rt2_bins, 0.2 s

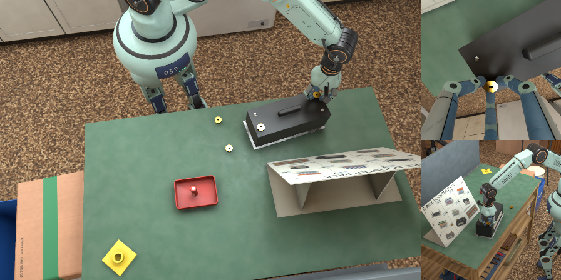R 521 346 120, 0 1 -100, -94 -35 0, 21, tips 0 -19 146, 16 10 147, -15 8 146. Base. Camera 850 -241 1097, -35 18 -92, 51 86 -3

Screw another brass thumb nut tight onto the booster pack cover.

0 128 128 128 128 128 65 245 128 129 127 127 127 127 129 127 127 128 128 128
